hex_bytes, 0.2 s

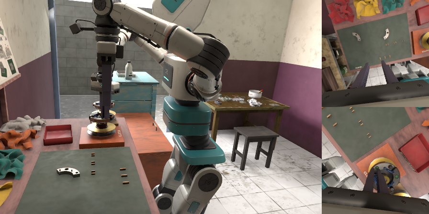R -238 381 1074, 0 100 0, -89 0 45, 10. L -147 191 685, 0 100 0, -19 0 98, 44. Base. Camera 1368, 2 29 96, 100 -7 0

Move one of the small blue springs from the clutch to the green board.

8088047F080377A7E9FFF800800800800800800A71800800800
